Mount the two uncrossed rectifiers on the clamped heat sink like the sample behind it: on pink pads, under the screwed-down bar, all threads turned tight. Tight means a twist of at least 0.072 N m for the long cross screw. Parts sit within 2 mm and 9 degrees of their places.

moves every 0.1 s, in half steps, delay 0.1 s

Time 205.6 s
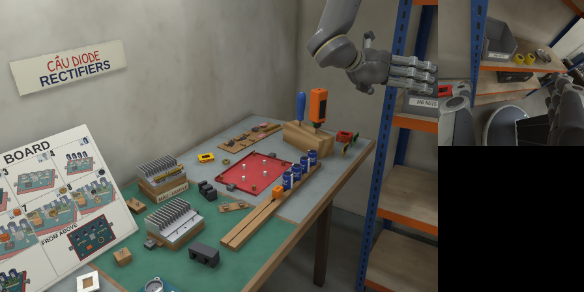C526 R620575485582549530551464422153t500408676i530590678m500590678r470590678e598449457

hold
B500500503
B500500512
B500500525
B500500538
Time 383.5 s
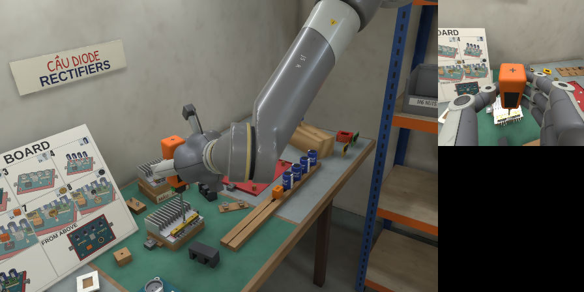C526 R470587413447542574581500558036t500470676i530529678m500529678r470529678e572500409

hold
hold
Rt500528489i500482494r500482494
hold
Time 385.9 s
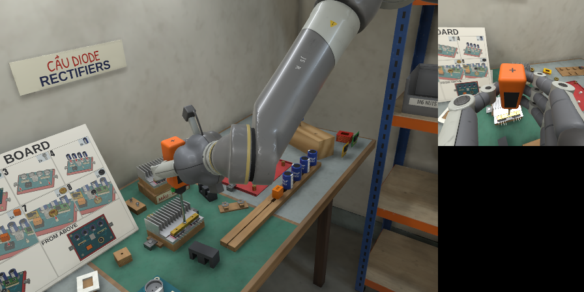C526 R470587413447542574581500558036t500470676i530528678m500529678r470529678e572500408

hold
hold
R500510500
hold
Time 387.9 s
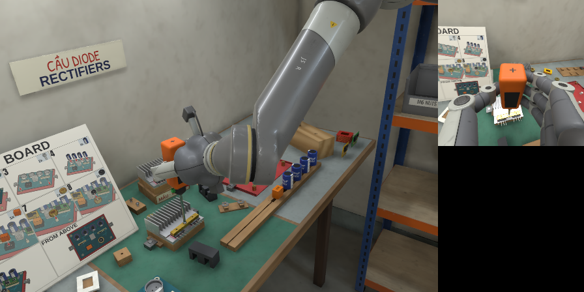C526 R470588413447542573581499559036t500470675i530528678m500529678r470530678e572501409

Rt500527490m500481494
hold
hold
hold
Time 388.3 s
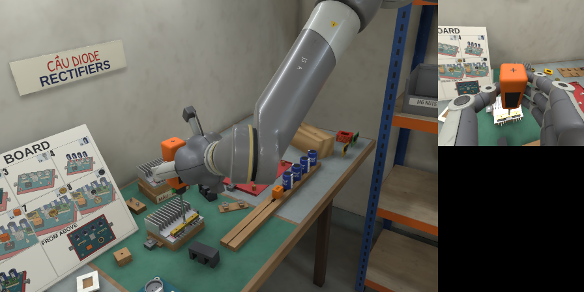C526 R470588413446542573580499560036t500471675i530529678m500530679r470530678e572500409

R502504499
R502496499
R502488499
R502480499e502496503
R500466500
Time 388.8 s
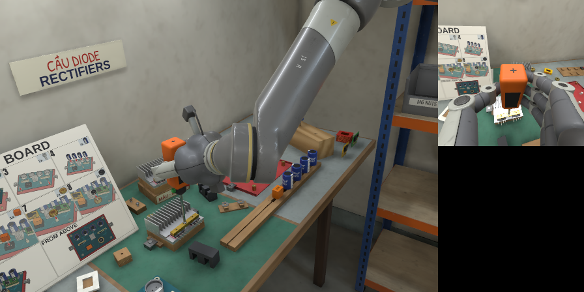C526 R470588413447543573580499559036t500471675i530529678m500530679r470530678e573500409

R501452502t500529488i500484495m500482494r500482495
R509436509
R520420518
R550476531499504498500
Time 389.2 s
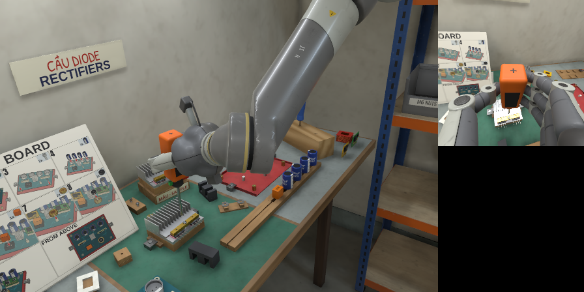C526 R470579415446541574581500559036t500471675i530529678m500529679r470530678e574495411

R553498553499504498500e531470542
R566506563499506498500e536472550
R577498568e541468549
R577498568500504500500e544466547
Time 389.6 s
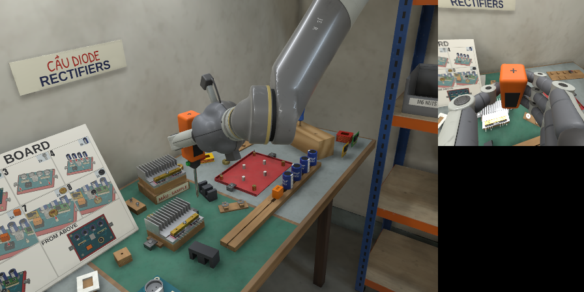C526 R482576424449542575582500557036t500471675i530529678m500529679r470530678e581487419

R573500570e545470544
R573500570499504498500e548470542
R573496570500506500500e548470539
R575496569502506499500e549472536
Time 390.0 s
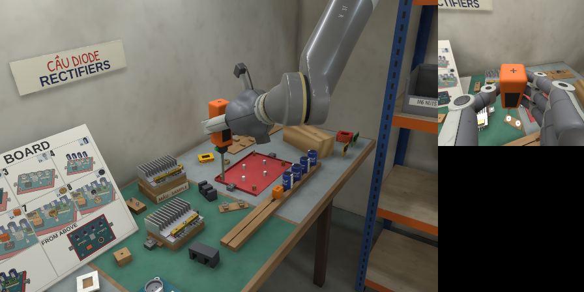C526 R498576440450542576583500555036t500471675i530529678m500529679r470530678e592479430

R572496569e552472534
R572496569500504500500e554472533
R573496570500506500500e555474532
R572496569e556476529
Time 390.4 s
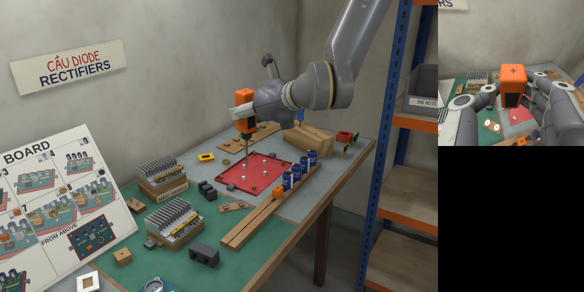C526 R514575455452542577585500553036t500471675i530529678m500529679r470530678e604473438

R572496569500504500500e559476526
R572494569500504500500e559478524
R572496569500506500500e560478521
R572496569e560480518
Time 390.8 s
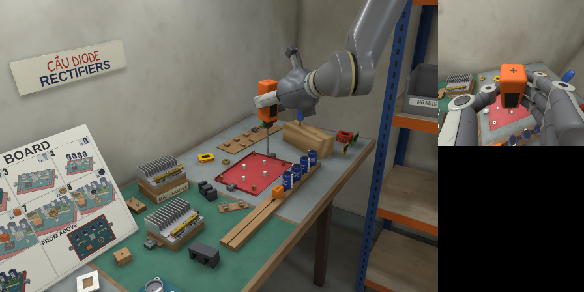C526 R528574469454542578586500550036t500471675i530529678m500529679r470530678e617468444

R574496568500504500500e562480517
R574494568502504499500e561480515
R572496569502504499500
R572496569500504500500
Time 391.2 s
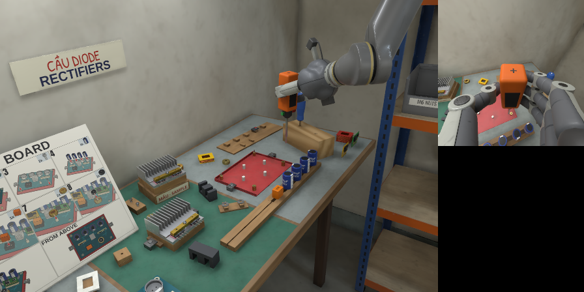C526 R547574486457542580588500547036t500471675i530529678m500529679r470530678e630464448

R572496569500504500500
R572494569500504500500
R570496565e559490507
R561496557500504500500e554494506
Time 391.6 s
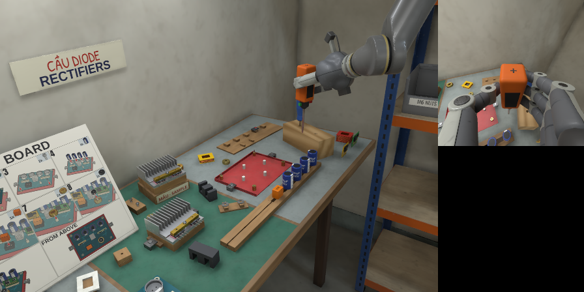C526 R562573501459542581589500545036t500471675i530529678m500529679r470530678e643460450

R552496548
R539504536
R526512526
R515516514500502500500
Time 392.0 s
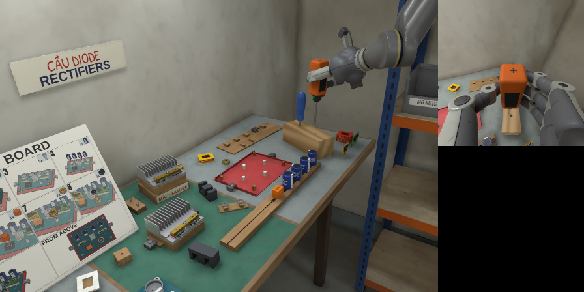C526 R574573512461542582590500544036t500471675i530529678m500529679r470530678e653460451

R505512504
R500506497
hold
hold
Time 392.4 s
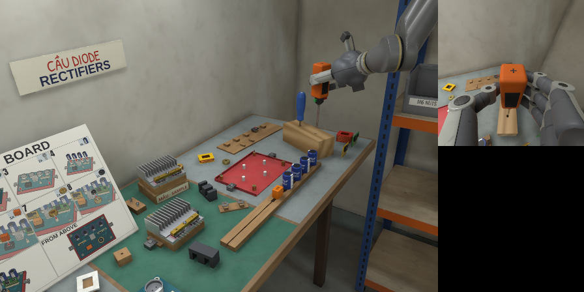C526 R576576514461542582590500543036t500471675i530529678m500529679r470530678e653462453

hold
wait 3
R494504499499502498500
R489512498500504497500
R490514497500504497500
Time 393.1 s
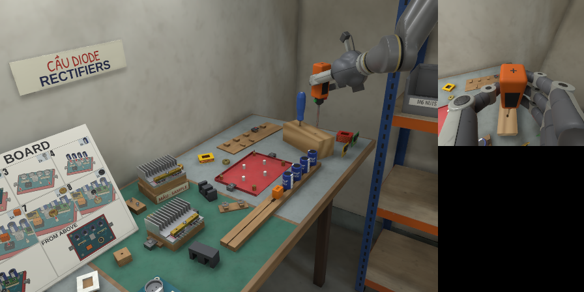C526 R576577514462543582591499542036t500471675i530529678m500529679r470530678e653462453

R497514500
R502514499
R502512499
R500514500
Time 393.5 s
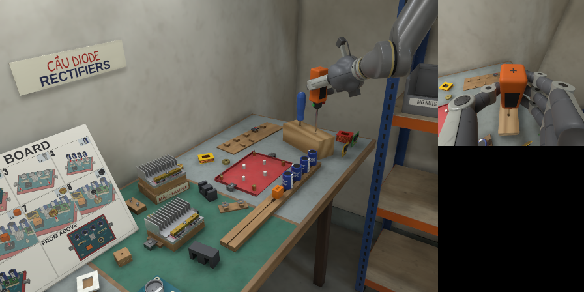C526 R575580514464543583591498541036t500471675i530529678m500529679r470530678e650465455

R500518500
R502524499
R502530499
R500544497
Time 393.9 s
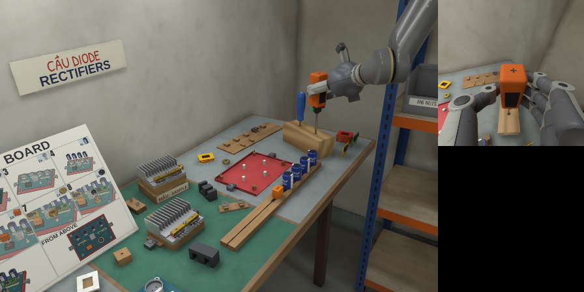C526 R574584514464543583591498541036t500471675i530529678m500529679r470530678e649469457

R502562499
R498544504
R500526497
R502516496
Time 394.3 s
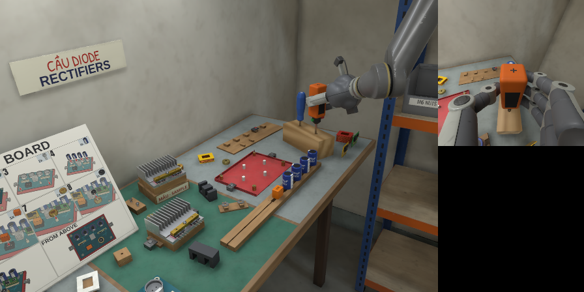C526 R574594514464543583591498541036t500471675i530529678m500530679r470530678e648477461

R500512500
R500508500
hold
hold
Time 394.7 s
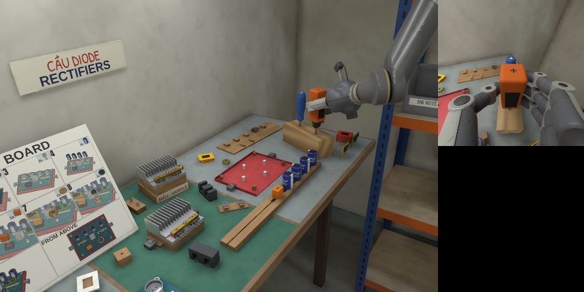C526 R575597514464543583591498541036t500471675i530529678m500530679r470530678e647481462

hold
R500500500t500522492i500487496m500486496r500487496
Rt500508498i500496499m500495499r500496499
Rt500499500i500501500m500501500r500501500
Rt500498500i500502500m500502500r500502500
Rt500497500i500503500m500503500r500503500
Rt500497500i500504500m500504500r500504500
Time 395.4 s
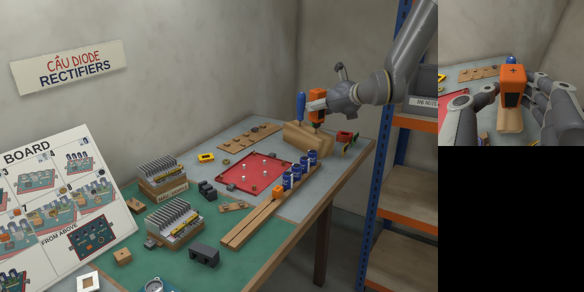C526 R574597514464543583591498541041t500468676i530532679m500532679r470533678e647481462

Rt500487500i500511500m500511500r500511500
Rt500485500i500513499m500513499r500512499
Rt500488500m500510499
hold
Ri500502500r500502500
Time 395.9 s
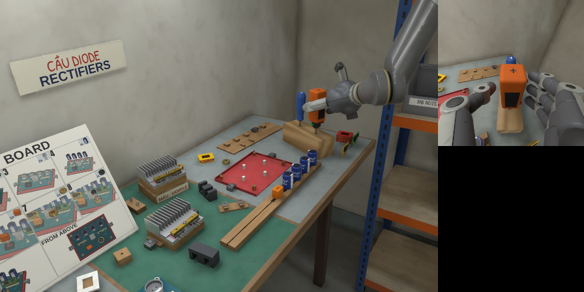C526 R575597514464543583591498541066t500455676i530544678m500544678r470544678e647481462

hold
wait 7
R502498496
R505494489
R509488479
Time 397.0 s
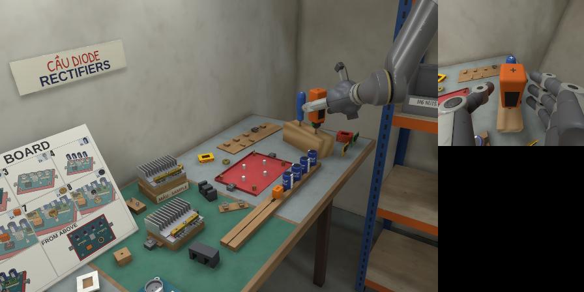C526 R575597513464543583591498541070t500453676i530546678m500546678r470546678e647481462

R514484468
R518478457497500500500
R522472449
R525468442494500499500
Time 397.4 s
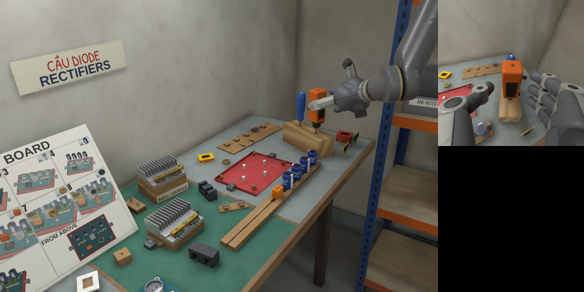C526 R578593505464544582591499541070t500453676i530546678m500546678r470546678e649476461

R526468441490502497500
R522472449489500495500e516450474
R517478458490500497500
R513486473492500499500
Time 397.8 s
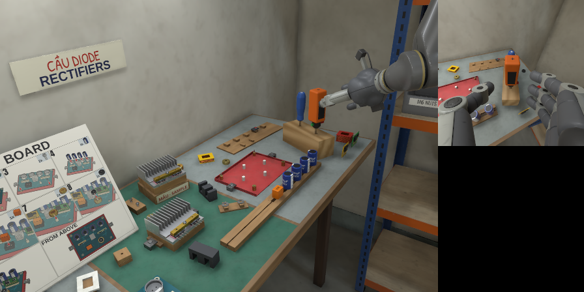C526 R583587494465549579591499541070t500453676i530546678m500546678r470546678e652466455

R507492485494500499500
R501496494
R499498498
hold
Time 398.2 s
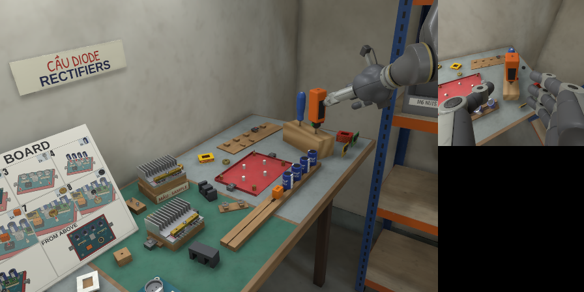C526 R585585490465553577591500541070t500453676i530546678m500546678r470546678e653461452

hold
hold
hold
hold
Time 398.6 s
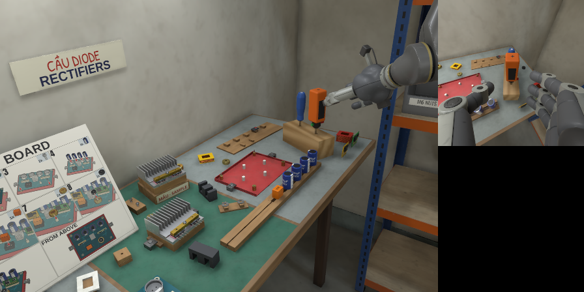C526 R585585490465553577591500541070t500453676i530546678m500546678r470546678e653461452

hold
hold
hold
hold
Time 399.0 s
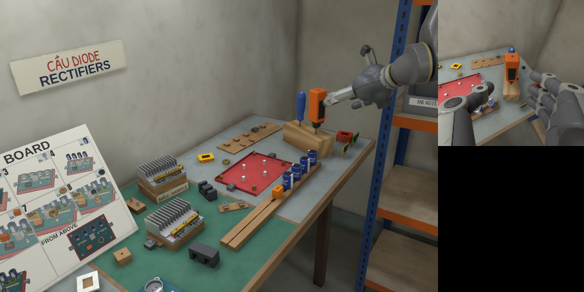C526 R585585490465553577591500541070t500453676i530546678m500546678r470546678e653461452

done
